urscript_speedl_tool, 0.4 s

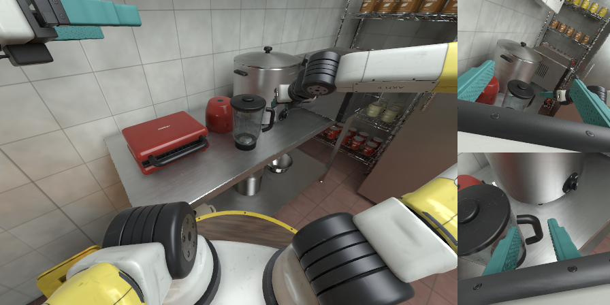R 192 285 640, -8 62 78, 100 0 10, 42. L -193 23 360, 54 7 84, 83 -19 -52, 110. Camera 513, 0 63 78, 100 0 0

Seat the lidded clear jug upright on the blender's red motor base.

speedl(in_tool([-0.091, -0.010, 0.096, -0.07, -0.04, 0.06]), a=5) # right
rq_move(158) # right
speedl(in_tool([0.000, 0.000, 0.002, 0.00, 0.00, 0.00]), a=5) # left
rq_move(0) # left
